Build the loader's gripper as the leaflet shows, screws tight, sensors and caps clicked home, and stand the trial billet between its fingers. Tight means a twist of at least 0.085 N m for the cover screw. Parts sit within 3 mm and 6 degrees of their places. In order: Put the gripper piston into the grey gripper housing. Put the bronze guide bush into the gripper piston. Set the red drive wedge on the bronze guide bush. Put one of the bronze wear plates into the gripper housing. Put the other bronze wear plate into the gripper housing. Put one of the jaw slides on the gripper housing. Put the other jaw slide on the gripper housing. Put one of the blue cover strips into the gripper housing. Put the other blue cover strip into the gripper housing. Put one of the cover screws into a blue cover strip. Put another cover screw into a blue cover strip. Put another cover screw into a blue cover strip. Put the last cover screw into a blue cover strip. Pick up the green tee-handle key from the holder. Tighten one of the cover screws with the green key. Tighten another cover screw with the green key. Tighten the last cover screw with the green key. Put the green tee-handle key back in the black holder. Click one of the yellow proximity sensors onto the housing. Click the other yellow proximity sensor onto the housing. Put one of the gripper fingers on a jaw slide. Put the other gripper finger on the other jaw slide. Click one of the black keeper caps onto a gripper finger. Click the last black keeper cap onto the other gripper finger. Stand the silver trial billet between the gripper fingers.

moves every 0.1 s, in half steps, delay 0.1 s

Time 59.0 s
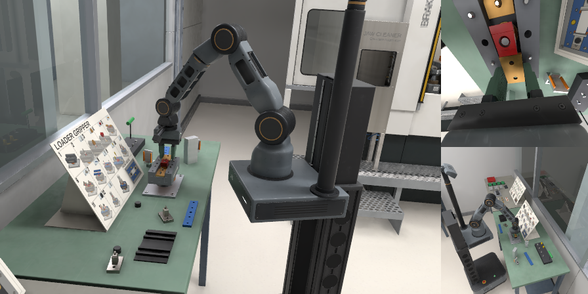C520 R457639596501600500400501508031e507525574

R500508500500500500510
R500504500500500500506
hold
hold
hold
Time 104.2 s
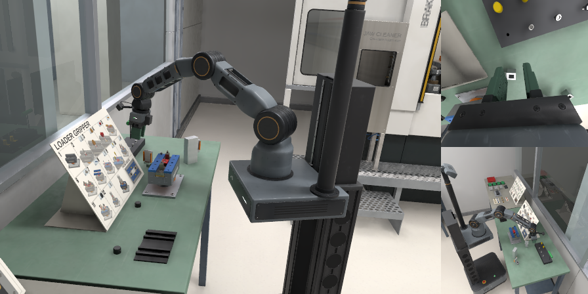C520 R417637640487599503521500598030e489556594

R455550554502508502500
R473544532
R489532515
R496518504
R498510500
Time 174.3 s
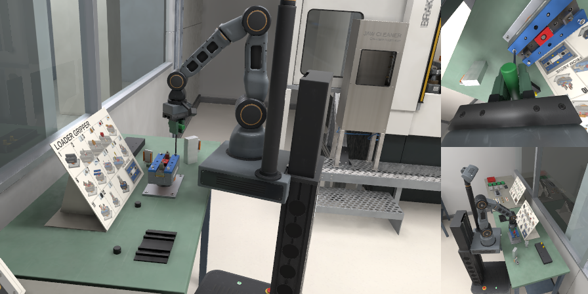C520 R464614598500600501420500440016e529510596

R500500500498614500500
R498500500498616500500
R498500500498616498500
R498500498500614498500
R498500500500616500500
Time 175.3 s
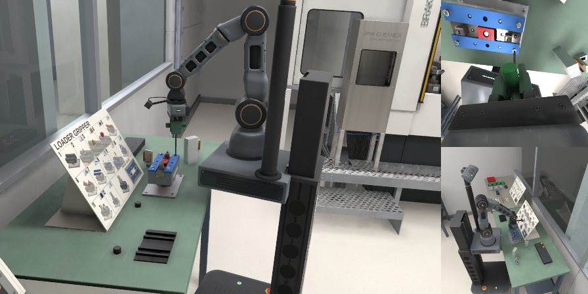C520 R463615598500600500495500600016e528510596

R500500500500616500500
R502500500500614502500
R502500502500616502500
R500500502498616500500
R500500502498616500500
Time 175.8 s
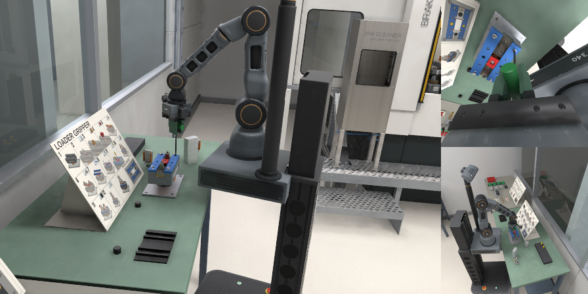C520 R463615598500600500586500551016e528510596

R500500502500616500500
R502500502500616500500
R502500500502614500500
R502500500502614500500
R502500498502614500500
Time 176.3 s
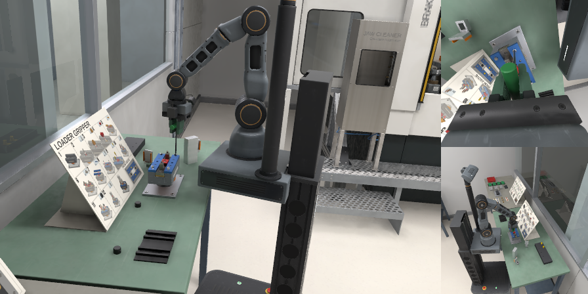C520 R464615598500600500585500448016e529510596

R502500500500616500500
R502498500500608500500
R500490500
R502482500502500500500
R500488502500444500500
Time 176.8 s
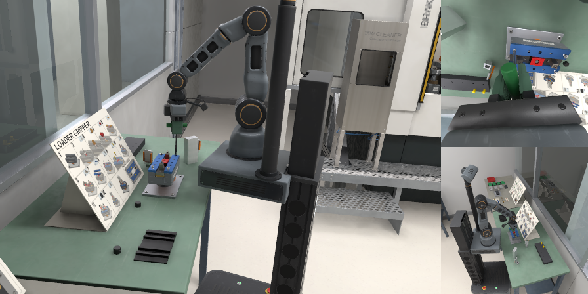C520 R464613598500600500523500403016e531510596

R500498502500404500500
R496502500500386498500
R498502500500384498500
R500500500500384500500
R498500500500384500500
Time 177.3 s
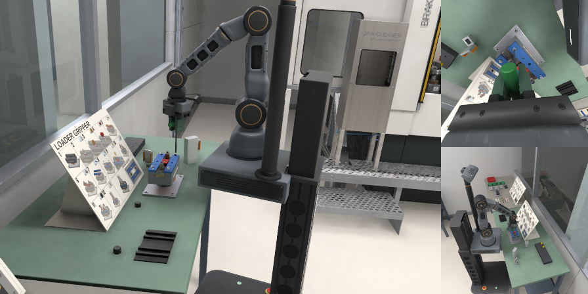C520 R464613598501600500591500460016e530510596

R498500500500384500500
R498500500500384500500
R500498500500382500500
R498498500500382498500
R498500498500384498500
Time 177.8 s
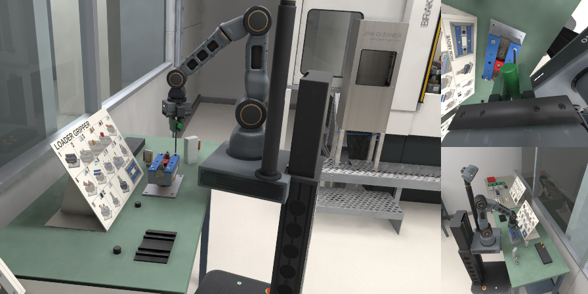C520 R463613598500600501577500563016e530510596

R498500498500384500500
R500500498500382500500
R502500498500384500500
R500500498500384500500
R500500500500382500500
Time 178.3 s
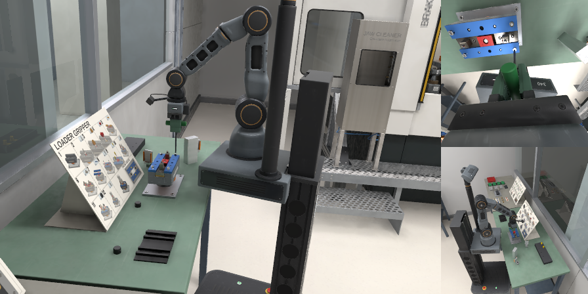C520 R463613598500600501479500598016e530510596

R500500500500382498500
R500500500500382498500
R502498498500384500500
R502498498500384500500
R502500500500382500500
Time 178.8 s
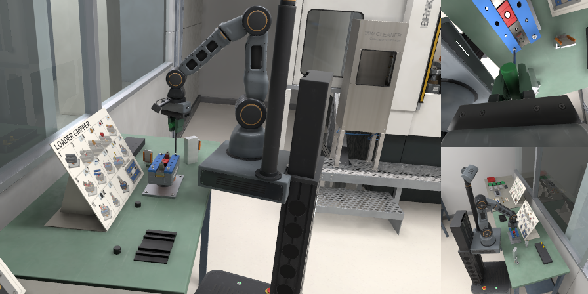C520 R463613597500600501403500525016e530510596

R502500502500382500500
R502500502500384500500
R502500500500392500500
R502500500500432500500
R500500500500476500500
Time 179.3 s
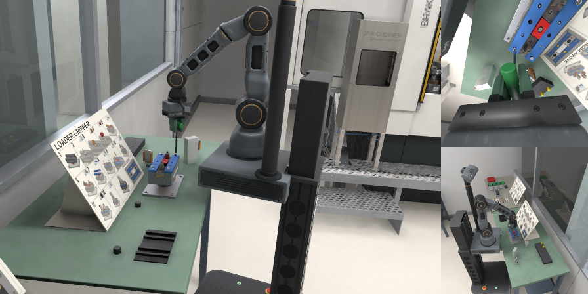C520 R464613597500600501429501430016e530510596

R500500500500496500500
R500500500
hold
R502506500
R500514500500508500500
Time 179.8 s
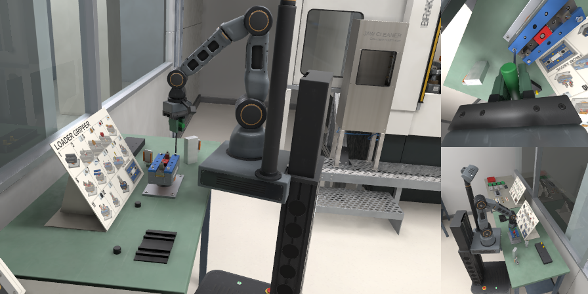C520 R464613597500600501432500427016e530510596

R498510500500548500500
R498506500500594500500
R498506500500616500500
R498506502500620500500
R498508502500620500500
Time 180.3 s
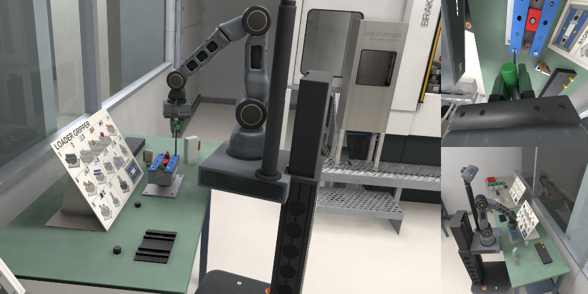C520 R463614597500600500400500498016e529510596

R498508502500620500500
R498508502502620500500
R500508502502620500500
R500506502500620500500
R500506502500620500500
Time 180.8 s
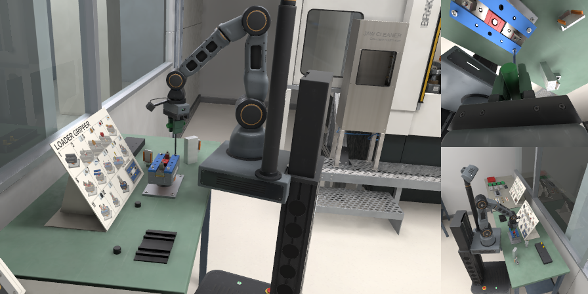C520 R463614598500600500453499588016e529510596

R502506502500620500500
R502506502500620500500
R502506504498620500500
R500506504498620498500
R500506502500620498500
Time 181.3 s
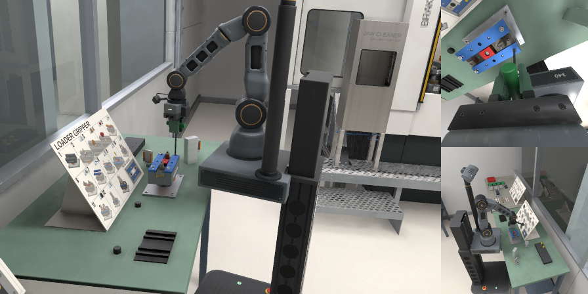C520 R463614598500600500559500581016e529510596

R502506502500620500500
R504506500500620502500
R502506500500620500500
R502506500500618500500
R502506500500620500500
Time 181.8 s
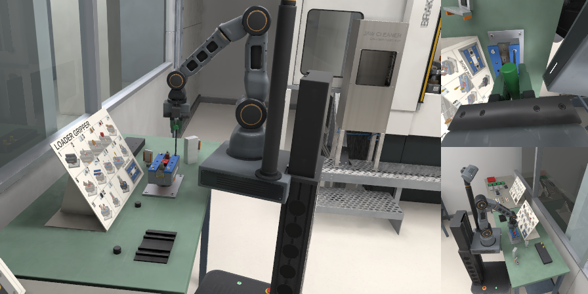C520 R464614598501600501599500483016e529510596

R502506500500620502500
R500506500500620500500
R500506500500620500500
R502506500500610502500
R502496500500562502500
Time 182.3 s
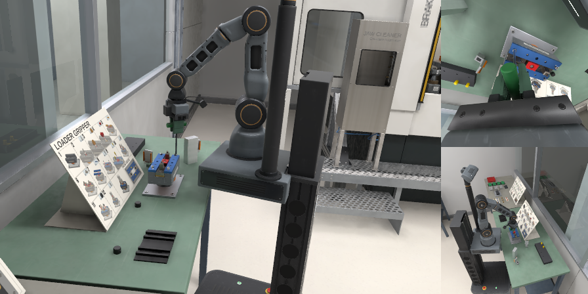C520 R464614598500600500530500405016e529510596

R500488500500502500500
R498490500500444500500
R500498502500404500500
R500502502500388500500
R498502502500384500500
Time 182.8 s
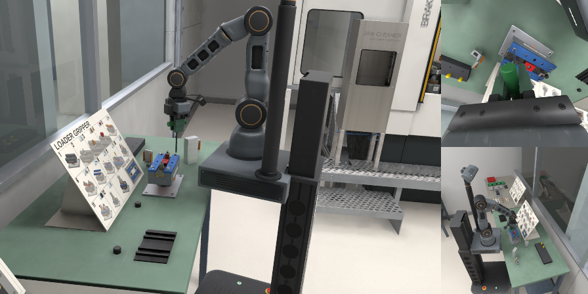C520 R464613598500600500575500434016e531510596

R498500502500384500500
R498500500500384500500
R496500500500384498500
R496500500500382498500
R498500498500382500500
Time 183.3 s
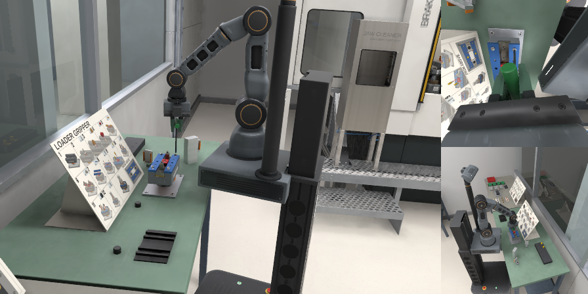C520 R463613599501600500593499537016e529510596

R500500498500382500500
R500498498500384500500
R498500498500384500500
R500500498500382500500
R502500498500384500500
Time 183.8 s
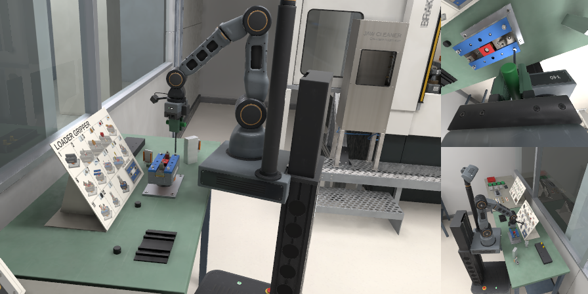C520 R463613598500600501509499600016e530510596

R502500500500384500500
R498500500500384498500
R498500498500384498500
R502500498500382500500
R504498498500382500500
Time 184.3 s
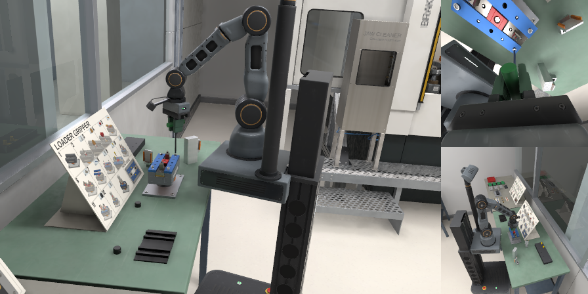C520 R463613598501600500415500553016e529510596

R502498500500384500500
R500500500500384500500
R502500500500382500500
R504500502500384500500
R502500502500390500500
